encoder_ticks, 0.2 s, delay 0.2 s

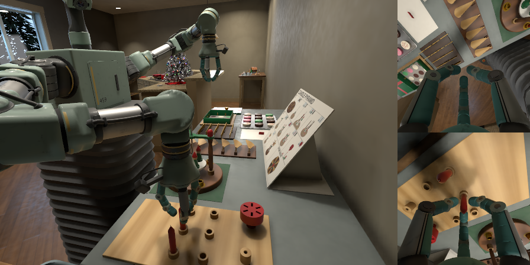R joints 79 54 -87 108 -131 105 81, 466 -291 68, 0 0 -100, -50 86 0, 24, tips 0 -20 146, 17 9 146, -17 10 146. L joints 126 55 -103 108 -108 124 -80, 423 296 322, 0 0 -100, -1 -100 0, 14, tips 0 15 147, 13 -8 147, -13 -8 147. Torso joints 385. Base. Camera 614 -660 401, -24 91 -33, 97 24 -4
2949,2667,1060,3278,558,3239,2964,24,0,-20,146,17,9,146,-17,10,146,3480,2672,881,3282,815,3454,1139,14,0,15,147,13,-8,147,-13,-8,147,385,0,0,2048

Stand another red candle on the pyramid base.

2950,2667,1060,3278,558,3239,2964,11,0,-14,146,11,6,146,-11,6,146,3480,2672,881,3282,815,3454,1139,14,0,15,147,13,-8,146,-13,-8,146,385,0,0,2048
